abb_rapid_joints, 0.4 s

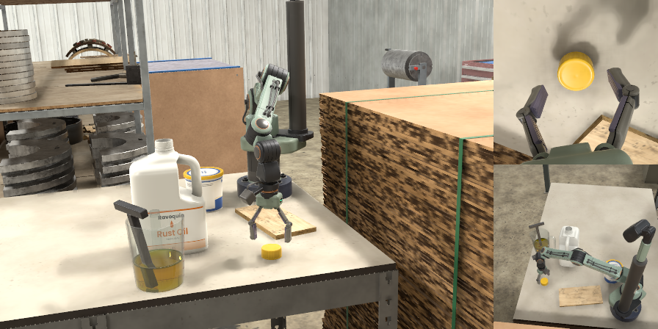R joints -40 66 -25 62 -36 48 -134, 429 258 1023, 0 0 -100, 19 -98 0, 70. Camera 1567 902 1518, -83 -51 -24, -51 86 -4
MoveAbsJ [-39.7,66.4,-25.1,62.1,-35.5,48.0,-134.1], vmax, fine, tool0;
g_MoveTo 69.8;

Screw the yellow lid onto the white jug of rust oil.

MoveAbsJ [-39.5,70.6,-24.9,60.6,-34.5,45.2,-134.5], vmax, fine, tool0;
g_MoveTo 60.1;
